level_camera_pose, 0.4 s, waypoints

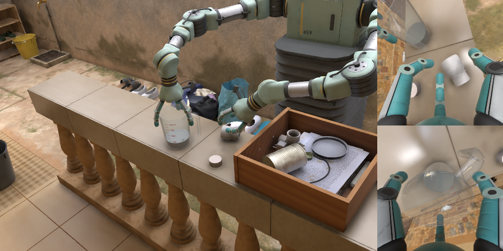R -140 723 1173, 0 100 0, -13 0 -99, 138, tips 0 -77 147, 67 39 147, -67 39 147. L 56 759 1143, -64 70 32, 44 0 90, 60, tips 0 69 147, 20 -12 147, -18 -11 147. Camera 842, -7 55 84, 99 12 0
R465681543500600500487500401138t500500500i500500500m500500500 L514690536436570532544500590060t500500500i500500500m500500500

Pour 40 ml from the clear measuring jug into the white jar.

R466681544501600499488499401109t500513500i484491500m510494500 L514699534433570524534500594058i499501500m500499500
